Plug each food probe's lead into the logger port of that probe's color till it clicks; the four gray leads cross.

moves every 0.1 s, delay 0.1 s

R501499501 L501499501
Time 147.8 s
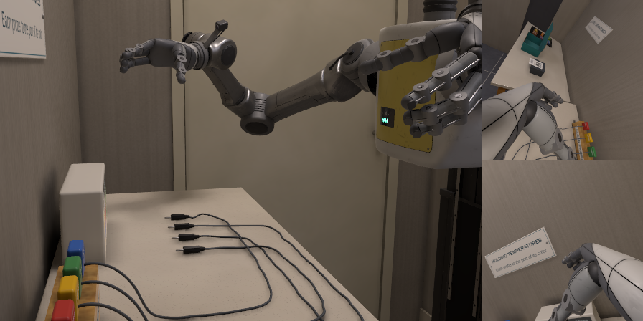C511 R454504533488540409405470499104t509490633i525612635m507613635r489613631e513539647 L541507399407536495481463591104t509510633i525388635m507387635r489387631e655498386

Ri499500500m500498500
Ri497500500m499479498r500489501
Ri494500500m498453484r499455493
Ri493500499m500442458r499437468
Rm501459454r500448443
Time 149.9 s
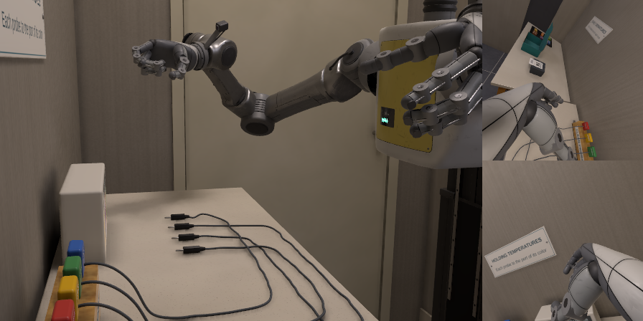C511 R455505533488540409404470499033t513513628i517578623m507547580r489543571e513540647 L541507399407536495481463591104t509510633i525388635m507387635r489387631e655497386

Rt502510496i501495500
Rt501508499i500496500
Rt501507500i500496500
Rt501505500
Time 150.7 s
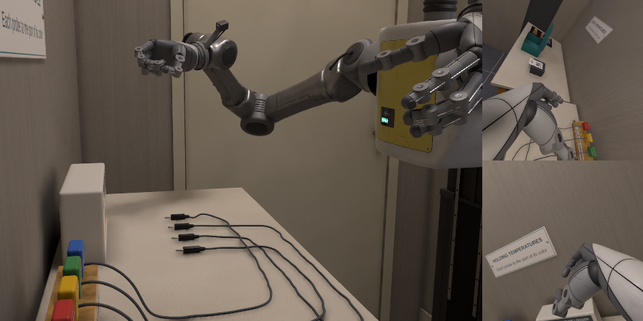C511 R455505533490539409404471498014t516528622i518571624m507547580r489543571e513540647 L541507399407536495481463591104t509510633i525388635m507387635r489387631e655497386

R511506469496494487500t500502500i500498499e483495483
R517508458496492482500t500501500i499502500r500500501e478495477
R523511449497491478500t500501500i500501500e473493469
R530514441498490475500e470489462
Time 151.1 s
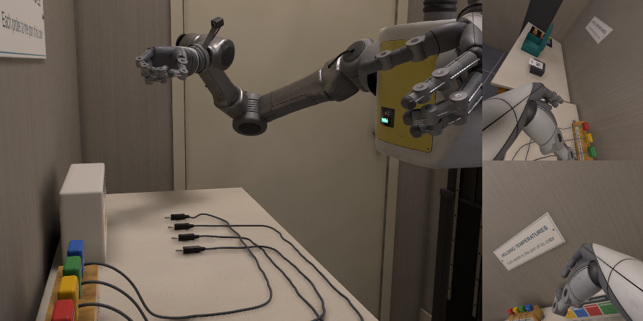C511 R461508518506535407401492491012t516531622i518570623m507547580r489544572e507539640 L541507399407536495481463591104t509510633i525388635m507387635r489387631e655497386

R537517436501490472500e467482456
R545520433505490469500e466478451
R553525432510491468500e466473445
R559531436515493469500e468464441
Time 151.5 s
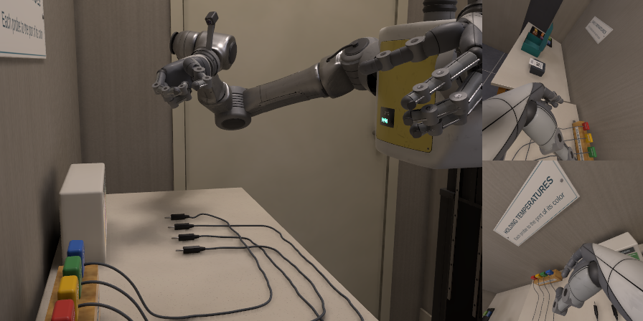C511 R478515492532530410408532478011t517531622i518570623m507547580r489543572e494533623 L541507399407536495481463591104t509510633i525388635m507387635r489387631e655497386

R563537443520496471500e472458437
R563543454526500474500e477453434
R559549467531505478500e483447432
R551554482534510485500e491444431
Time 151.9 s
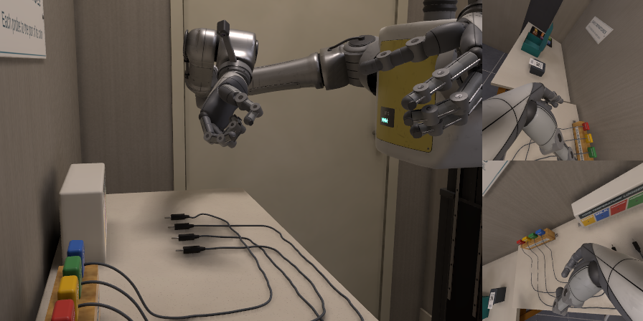C511 R503532470548538421430570491011t517531622i518570623m507547580r489543572e483518597 L541507399407536495481463591104t509510633i525388635m507387635r489387631e655497386

R539555496536515492500e498442433 Le500498500
R525552509536519499500e506440434
R508547521535522505500e513442438
R493538530532525512500e519443443
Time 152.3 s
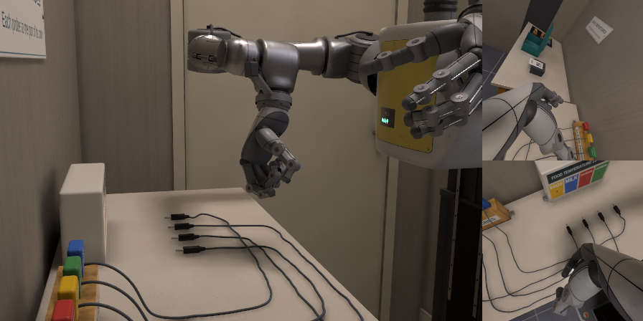C511 R517556469537569437441569541011t517531622i518570623m507547580r489543572e481495571 L541507399407536495481463591104t509510633i525388635m507387635r489387631e655497386

R481528536529526517500e524447447
R472516538525526521500e527451453
R467504537521525523500e529458457
R465495535516523525500e529464463
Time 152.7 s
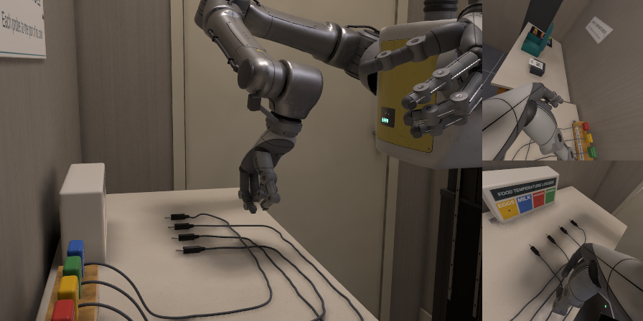C511 R506567485498592462452533581011t517531622i518570623m507547580r489543572e490473551 L541507399407536495481463591104t509510633i525388635m507387635r489387631e655497386

R467487531512520524500e527470470
R471484526509517521500e524477475
R476484521507513518500e520483480
R483486515505510514500e516488484
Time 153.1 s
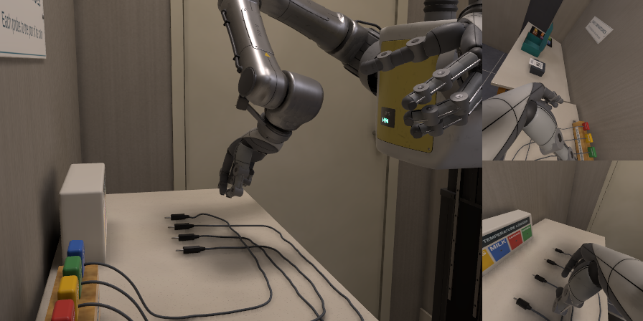C511 R491562497460590482470506595011t517531622i518570623m507547580r489543572e500460539 L541507399407536495481463591104t509510633i525388635m507387635r489387631e655497386

R490491509503506508500e510494490
R497495505
hold
R501499501
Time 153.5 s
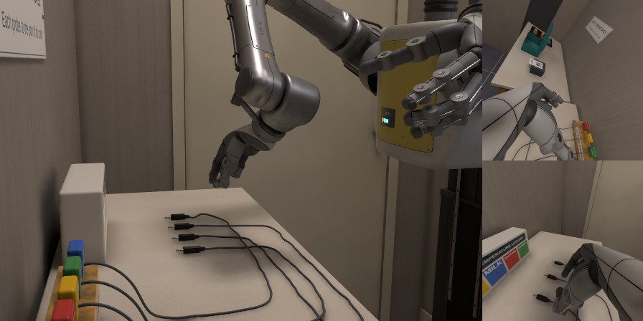C511 R487559500450586488477500597011t517531622i518570623m507547580r489543572e505456535 L541507399407536495481463591104t509510633i525388635m507387635r489387631e655497386

hold
R501500501500500501500
R498505501
R495512500
R490523498
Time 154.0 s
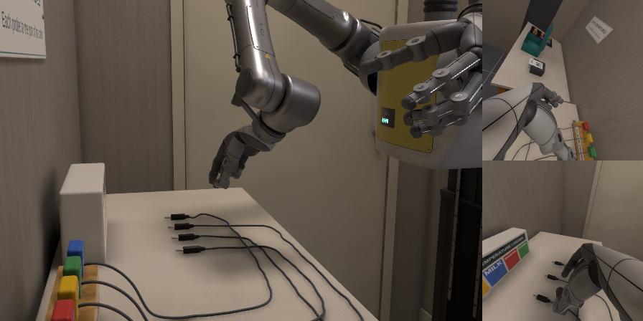C511 R486560500450586488477499597011t517531622i518570623m507547580r489543572e505456535 L541507399407536495481463591104t509510633i525388635m507387635r489387631e655497386

R485532497
R481538497e487538495
R481540497e483544501
R485535498
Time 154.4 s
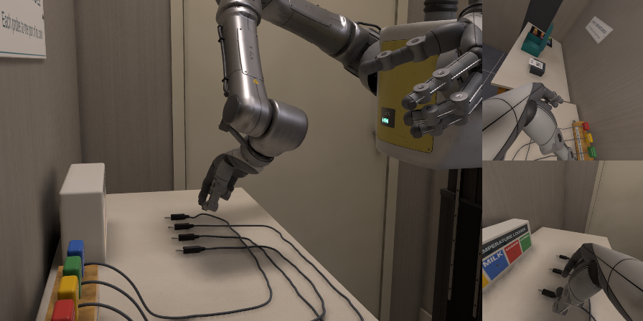C511 R481572499450586489477499597011t517531622i518570623m507547580r489543572e501467532 L541507399407536495481463591104t509510633i525388635m507387635r489387631e655497386

R490527499
R495519499
R498515500
R500509501
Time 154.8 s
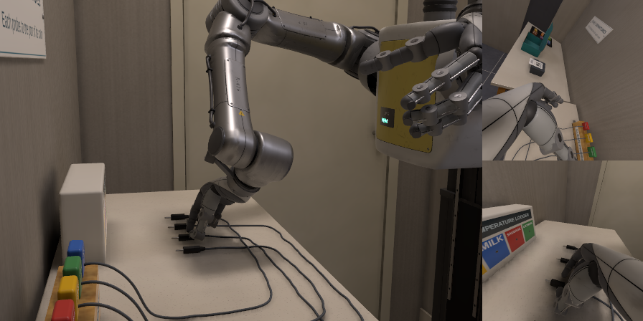C511 R475584498450586489477499597011t517531622i518570623m507547580r489543572e498480532 L541507399407536495481463591104t509510633i525388635m507387635r489387631e655497386

R500505502e496508504
Ri500499500e495509505
Rt500503500i500496499m500500498r500500498
Rt500506499i500493498m500500496r500500497
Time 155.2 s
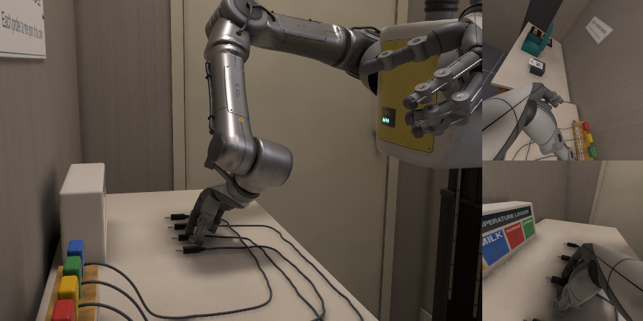C511 R475586498450586488477500597011t517531621i518570623m507547580r489543572e497482532 L541507399407536495481463591104t509510633i525388635m507387635r489387631e655496386

Rt500508499i501493498r500500497
Rt500508499i501495498m500500497r500500497
Rt501515497i502489495m500500497r500500497
Rt502522493i504482490m500500497r500500497
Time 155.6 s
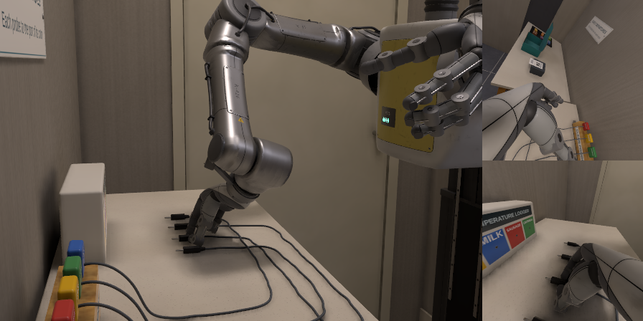C511 R475586497450586488477500597004t517535620i519563621m507547576r489544568e497483533 L541507399407536495481463591104t509510633i525388635m507387635r489387631e655496386

Rt502521493i504482490m500500497r500500497
Rt502521492i504481490m500500497r500501497
Rt502522492m500500497r500501497
Rt502522492m500500497r500501497
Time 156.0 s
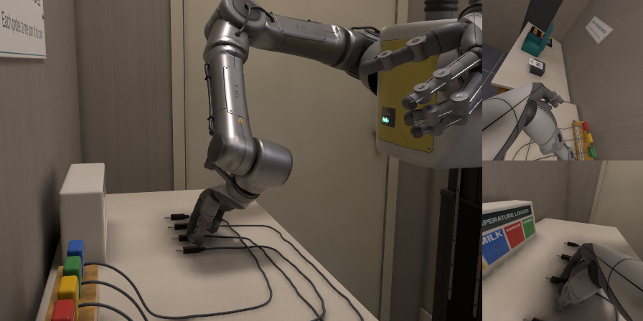C511 R475586497450586488477500597000t518538620i519561620m507547572r489544564e497483533 L541507399407536495481463591104t509510633i525388635m507387635r489387631e655496386

Rt502522492m500501497
Rt502522491r500501498
Rt502522491i504481489
Rt502522491r500502499
Rt502522491
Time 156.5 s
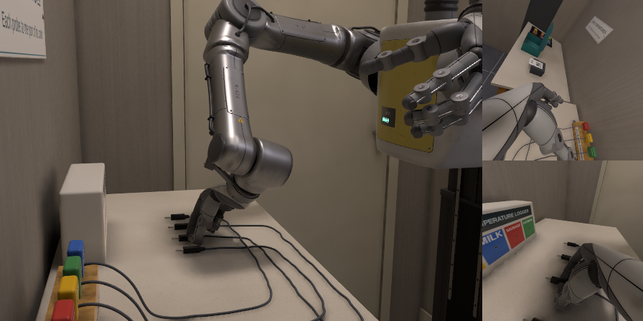C511 R475586497450586488477500597000t518538620i519561621m507548568r489546560e497483533 L541507399407536495481463591104t509510633i525388635m507387635r489387631e655496386

Rt502522491
Rt502522491
Rt502522491
R500502502t502522491
R499496503t502522491
R497486504t502522491
R489473507500501500500t502521492i504482490
R482464510t501515494i503486493m500501499r500500499
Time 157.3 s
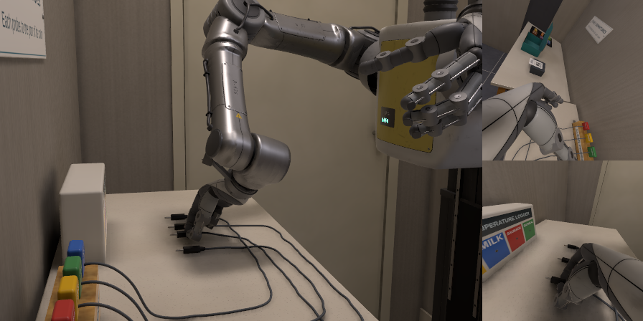C511 R474583498450586488477500597000t518539621i519561621m507548568r489547560e496481534 L541507399407536496481463591104t509510633i525388635m507387635r489387631e655496386

R470469516500502500500t500509497i502491496m500501498
R460481521500502500500t500507498i501493497m500500499
R456494521500502500500t500508498
R459501516t500510497i500491497m500500501r500500501
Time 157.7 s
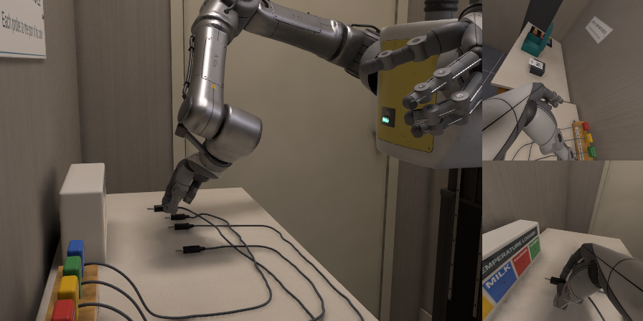C511 R461573505450586490479500598001t518538621i520562622m507549566r489547559e493473543 L541507399407536496481463591104t509510633i525388635m507387635r489387631e655497386

R466503508t501513495i502488495
R473504503t501516494i502485493
R481504500t501518492i503483490
R486503500t502521491i504482489
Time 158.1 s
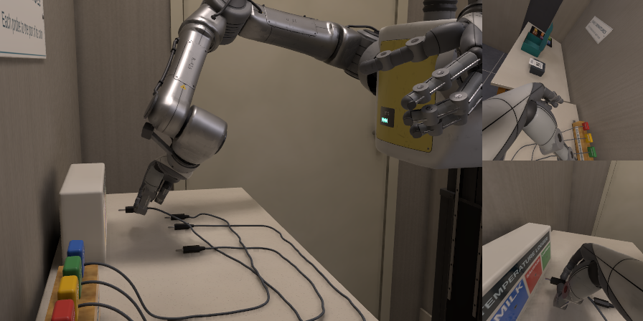C511 R447575507450586490480500598001t518538622i519561622m507549567r489547560e490476548 L541507399407536495481463591104t509510633i525388635m507387635r489387631e656497386

R493502500t501517493i503485492
Rt500511496i501491496m500500499r500500499
Rt500510496
Rt501510496m500499500
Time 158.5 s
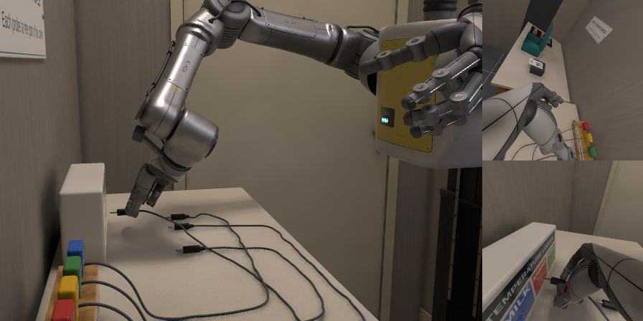C511 R444576507450586490480500598001t518538622i519562623m507549567r489547560e490478548 L541507399407536495481463591104t509510633i525388635m507387635r489387631e655497386

Rt500510496m500500501
Rt501511496r500500501
Rt501511496
Rt500511496
Rt500511496
Rt500511496
Rt500511496
R499498501499501500500t500511496
R497498501t500511496
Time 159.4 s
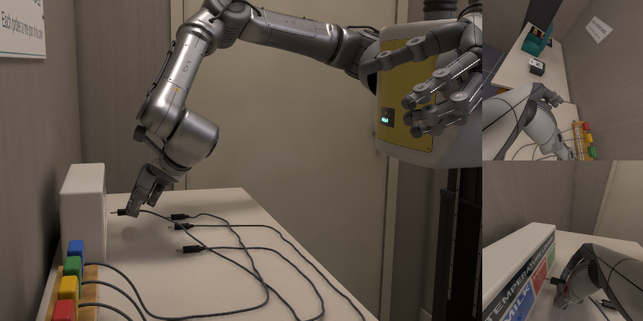C511 R444576507450586490480500598001t518538622i519562623m507549568r489547560e490478547 L541507399407536495481463591104t509510633i525388635m507387635r489387631e655497386

R495498501500501500500t500511496
R495498501t500511496
R496498500t500511496
R496499500t500511496
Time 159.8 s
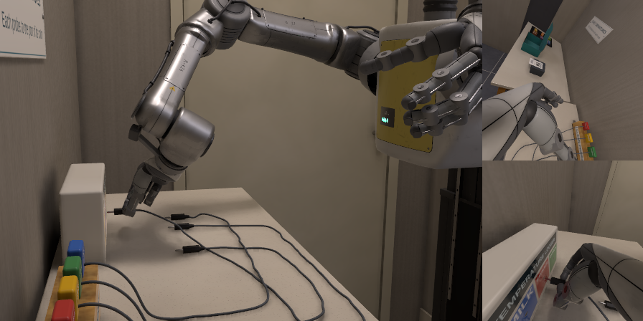C511 R442575507450586490481500598001t518538622i519562623m507549568r489547560e490478548 L541507399407536495481463591104t509510633i525388635m507387635r489387631e655497386

Rt500511496
Rt500511496
R500499501t500511496
Rt500511496
Rt500512495i502489494
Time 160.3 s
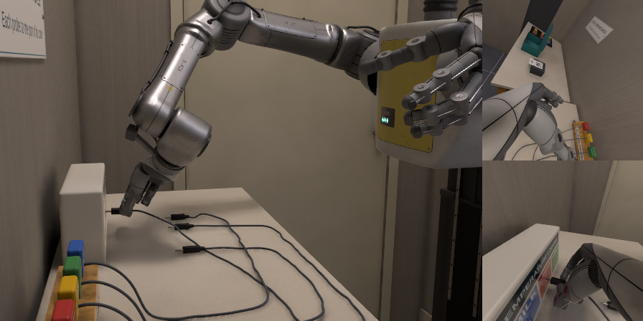C511 R441575506450586490481500598001t518538622i519562623m507549568r489547560e490479547 L541507399407536495481463591104t509510633i525388635m507387635r489387631e655497386

R498499501t501516493i503486492
R495499500t501518492i503484491
R493500499t501521491i504482489
R493500499t501523490i502480488
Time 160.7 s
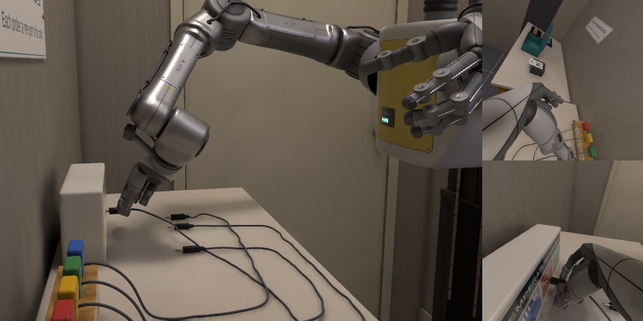C511 R440575506450586491481500598000t518539621i522561622m507549568r489547560e490479547 L541507399407536495481463591104t509510633i525388635m507387635r489387631e655497386

R493499499t502524489i502479487
R493499500t502524489
R494500500t502524489
R494500501t502524489
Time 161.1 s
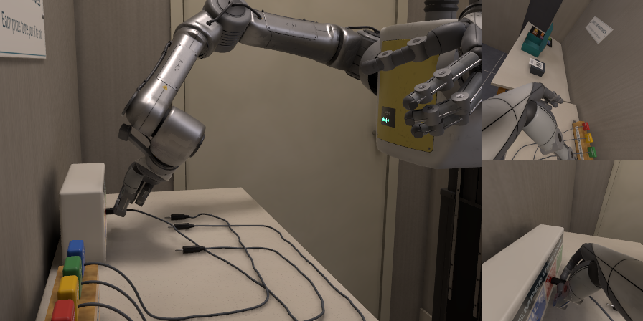C511 R438575506450586490481500598000t518539621i519561622m507549568r489547560e490480547 L541507399407536495481463591104t509510633i525388635m507387635r489387631e655497386

R494500500t502524489
R493500500t502524489
Rt502524489
Rt502524489
Rt502524489
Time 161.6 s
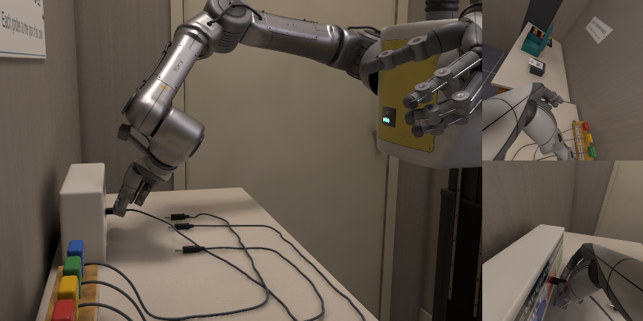C511 R438575506450586490481500598000t518539621i519561622m507549568r489547560e490481547 L542506399407536495481463591104t509510633i525388635m507387635r489387631e655496386

Rt502524489
Rt502521492i504482490
R497500501t501509497i502492496
R501500502t500499500i500499500
R502500502i500501500
Rt500499500
R502500502i500501500
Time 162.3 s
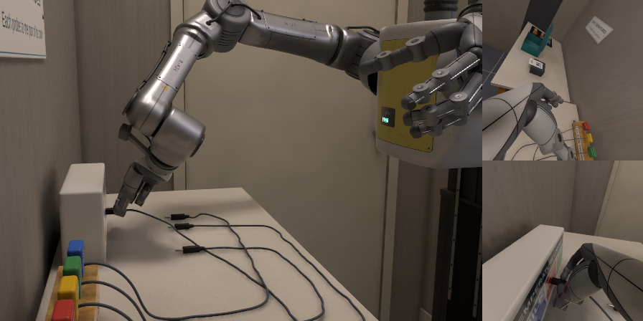C511 R438575506449586490481500598003t517537621i519562622m507549568r489547560e490480547 L541507399407536495481463591104t509510633i525388635m507387635r489387631e655496386

R504500502t500498500i500502500
R509497503t499496500i499504500
R516493505i499504500
R527486508500499500500m500499502r500499502
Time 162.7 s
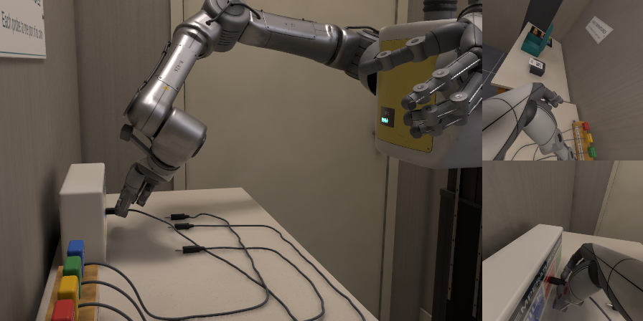C511 R440575506450586490481500598006t517535621i519565622m507549568r489547560e490479547 L541507399407536495481463591104t509510633i525388635m507387635r489387631e655497386

R537483511i500502501m500498507r500497506
R545485514500499500500t500499501i500502501m500498508r500497507e506474504
R550491515500499499500m500499508r500498507
R551501515500498499500m500500506r500499505
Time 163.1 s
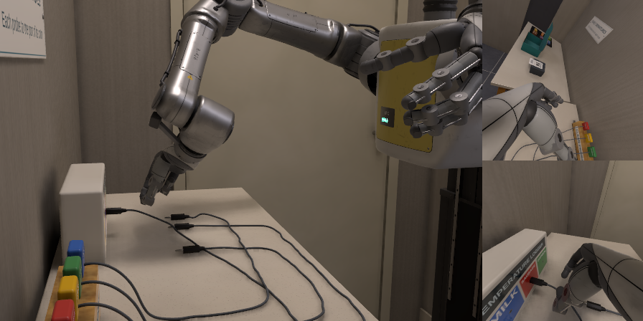C511 R453569510449586489479500598009t517532621i518568623m507547574r489544566e491470550 L541507399407536496481463591104t509510633i525388635m507387635r489387631e656497386

R549511515i500501500
R542515513501499499500r500500502
R534513510
R524509507
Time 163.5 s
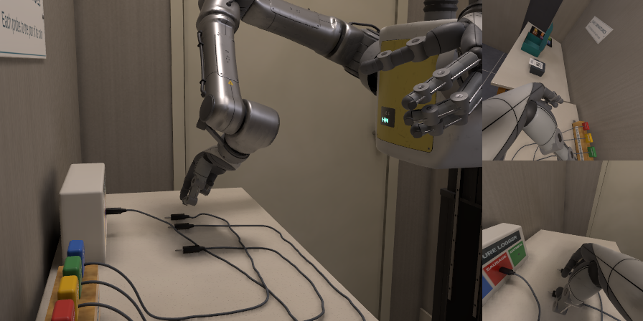C511 R473572515450586488477500597011t517532622i518570623m507547580r489543571e493467548 L541507399407536496481463591104t509510633i525388635m507387635r489387631e655497386

R516506505
R509503504
hold
hold
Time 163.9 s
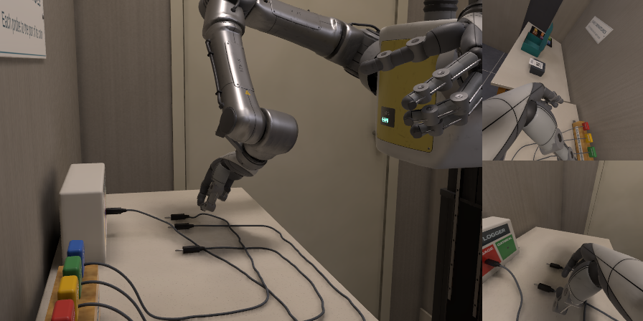C511 R480575517451586488477500597011t517532622i518570623m507547580r489543571e493469546 L541507399407536495481463591104t509510633i525388635m507387635r489387631e655497386

hold
R500499501500499500500
hold
hold
hold
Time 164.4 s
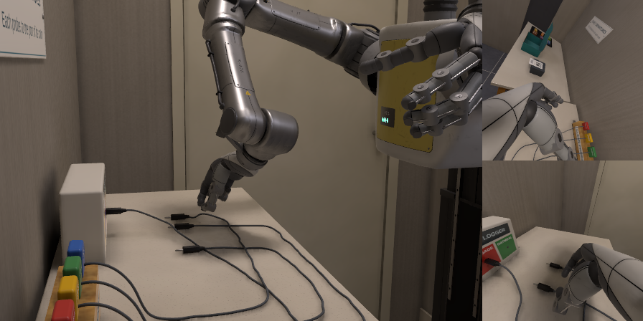C511 R480575517451586488476500597011t517532622i518570623m507547580r489543571e493469546 L541507399407536495481463591104t509510633i525388635m507387635r489387631e655497386

R494506499
R487513498
R481520497
R480523497
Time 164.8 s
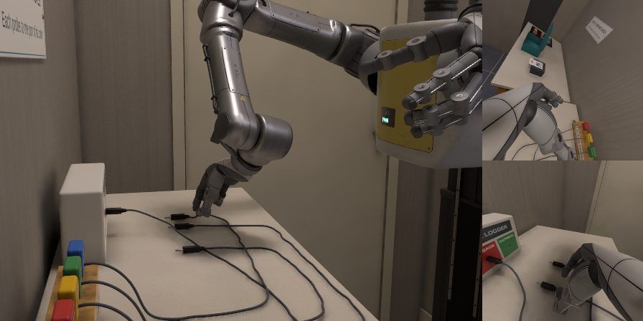C511 R476579516451586488476500597011t517532622i518570623m507547580r489543571e492471546 L541507399407536495481463591104t509510633i525388635m507387635r489387631e655497386

R486521497
R494516499t500502500i499499501
R499508501t501505500i500496501
R501505502t500503501
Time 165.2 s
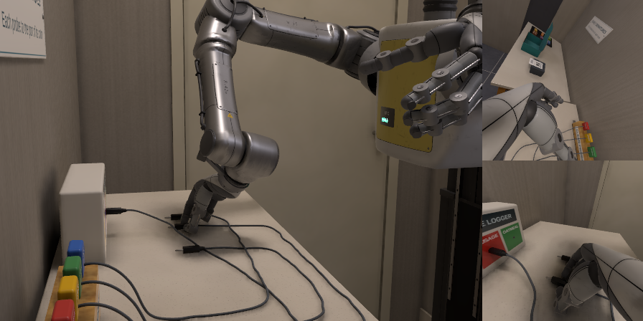C511 R471586515451586488476500597010t517532622i518570623m507547580r489543571e491478545 L541507399407536495481463591104t509510633i525388635m507387635r489387631e655497386

Rt500504501i500496501
Rt501504500i500495500
hold
Rt500504501i500496501
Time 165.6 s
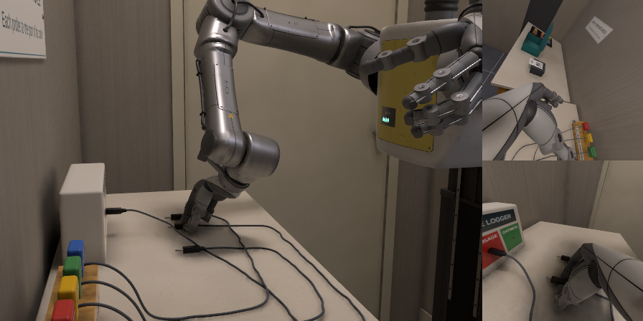C511 R471586515450586488476500597004t517536622i519565623m507547580r489543571e491479545 L541507399407536495481463591104t509510633i525388635m507387635r489387631e655496386

Rt500499500i500500501
Rt500508497i501491496m500500499r500500498
Rt501518493i503482490m500500497r500500497
Rt503525490i505478487m500500496r500500497
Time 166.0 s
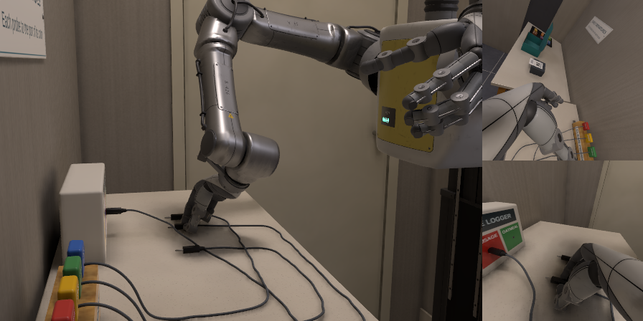C511 R471586515451586488476500597001t518537620i519562622m507547579r489543570e491479545 L541507399407536495481463591104t509510633i525388635m507387635r489387631e655496386

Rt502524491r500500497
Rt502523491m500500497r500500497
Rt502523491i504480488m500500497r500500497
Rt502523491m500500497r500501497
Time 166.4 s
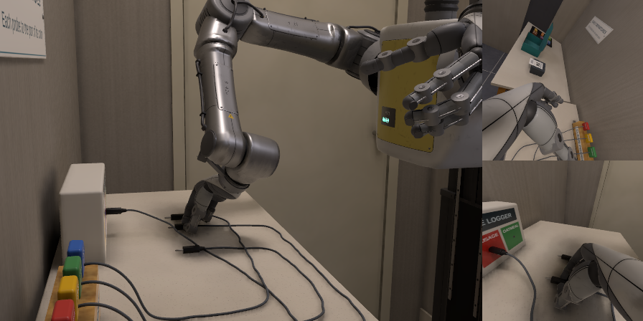C511 R471586514451586488476500597000t518538620i519561622m507547575r489543566e491479545 L541507399407536495481463591104t509510633i525388635m507387635r489387631e655496386

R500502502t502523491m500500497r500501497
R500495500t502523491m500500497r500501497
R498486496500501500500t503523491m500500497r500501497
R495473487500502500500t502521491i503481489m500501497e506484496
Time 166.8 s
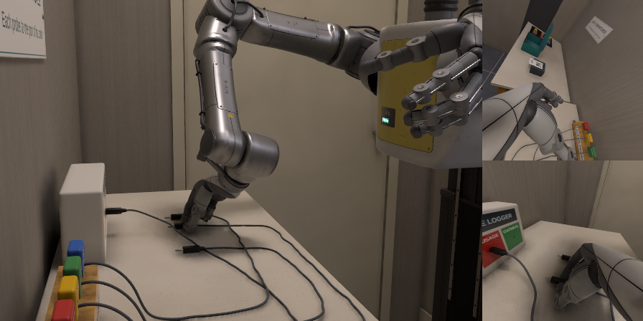C511 R471585514451586488476500597000t518539621i520561622m507547571r489545562e491479545 L541507399407536496481463591104t509510633i525388635m507387635r489387631e655496386

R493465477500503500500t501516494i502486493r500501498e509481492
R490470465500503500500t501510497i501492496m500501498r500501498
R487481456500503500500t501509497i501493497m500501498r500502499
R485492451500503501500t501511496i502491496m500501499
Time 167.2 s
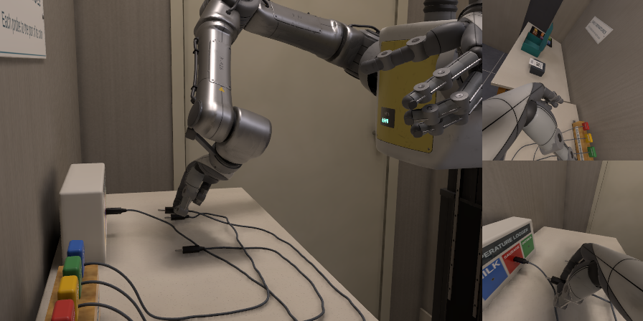C511 R467574503451587490480500598000t518539621i519562622m507548568r489546559e494472543 L541507399407536495481463591104t509510633i525388635m507387635r489387631e655497386

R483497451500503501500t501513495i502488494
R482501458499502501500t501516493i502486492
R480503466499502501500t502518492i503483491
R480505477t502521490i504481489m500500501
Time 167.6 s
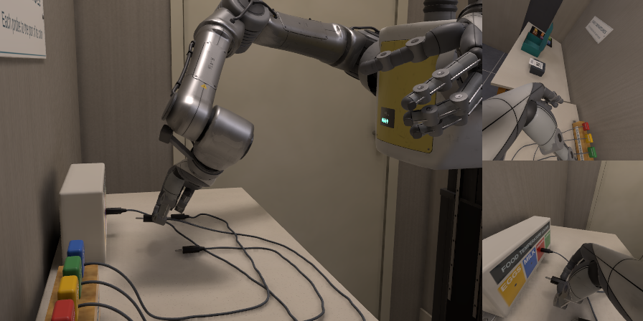C511 R460573484450587493485499599000t518539621i519562622m507549567r489547560e499480531 L541507399407536495481463591104t509510633i525388635m507387635r489387631e655497386

R481505486t503523489i505480487
R484505493t503523489
R488504497t503525489i505478487
R494501500t502523490i504480489
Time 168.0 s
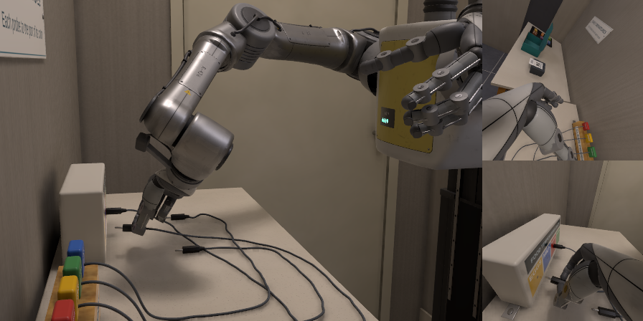C511 R452575478450586493486499599000t518539621i519561622m507549568r489547560e501489525 L541507399407536495481463591104t509510633i525388635m507387635r489387631e655497386

Rt502517493i503485492m500500499
Rt501511495i502490495m500500498r500500499
Rt501510496i502490496m500500499
Rt501511496r499500500
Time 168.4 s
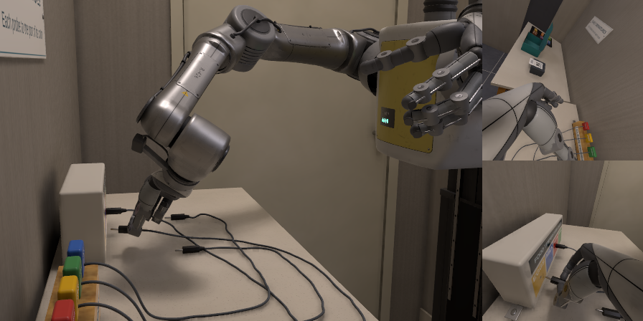C511 R451575478450586493485500599000t518539622i519562623m507549566r489547559e501490525 L541507399407536495481463591104t509510633i525388635m507387635r489387631e655497386

Rt501511496m500500501r500500501
hold
hold
R498498501501498494500
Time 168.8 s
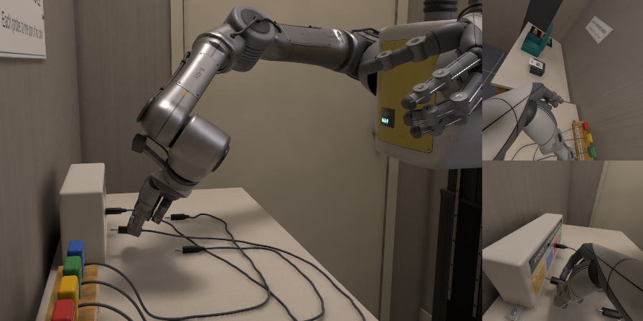C511 R451576478450586493485500599000t518539622i520562623m507549567r489547560e501490525 L541507399407536495481463591104t509510633i525388635m507387635r489387631e655497386

R495497500502496489500
R493497501
R494498501501498497500
R496499500
